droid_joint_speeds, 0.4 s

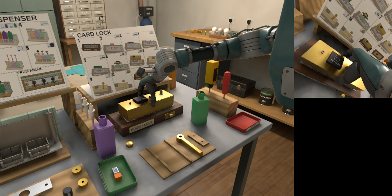R joints 69 15 -90 83 35 -69 74, 607 79 892, 0 0 -100, 100 7 0, 73, tips 15 4 125, 24 92 126, 6 92 125, -10 40 64, -21 39 58. Torso joints 754. Camera -85 472 1288, 78 -44 -44, -50 -87 -1

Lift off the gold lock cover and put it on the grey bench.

[0.01, 0.00, 0.01, 0.01, 0.01, -0.01, 0.00, 0.41, 0.001, 0.016, -0.007, 0.000, -0.011, -0.003, -0.002, -0.010, -0.003, 0.000, 0.000, -0.007, 0.001, 0.003, -0.006, 0.000]
